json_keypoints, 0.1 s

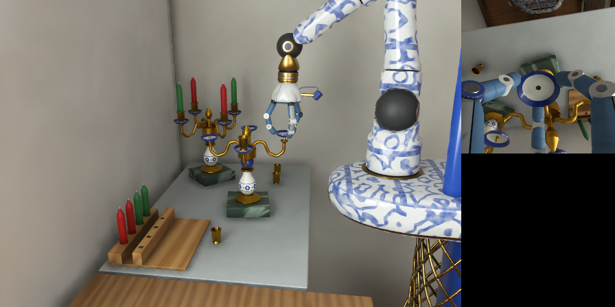R 363 -78 1061, 4 3 -100, 60 80 5, 52, tips 0 -33 146, 30 17 146, -30 17 146. Base. Camera 258 1178 1395, 21 -93 -30, -98 -21 -3
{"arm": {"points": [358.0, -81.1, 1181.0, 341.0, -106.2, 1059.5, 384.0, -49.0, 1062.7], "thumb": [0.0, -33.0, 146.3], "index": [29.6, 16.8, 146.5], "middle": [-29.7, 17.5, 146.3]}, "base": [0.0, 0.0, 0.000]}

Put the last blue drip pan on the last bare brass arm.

{"arm": {"points": [358.0, -81.1, 1180.4, 345.4, -100.3, 1059.2, 379.7, -54.8, 1061.9], "thumb": [0.0, -23.9, 143.7], "index": [17.5, 10.6, 142.8], "middle": [-18.6, 10.0, 142.7]}, "base": [0.0, 0.1, 0.000]}
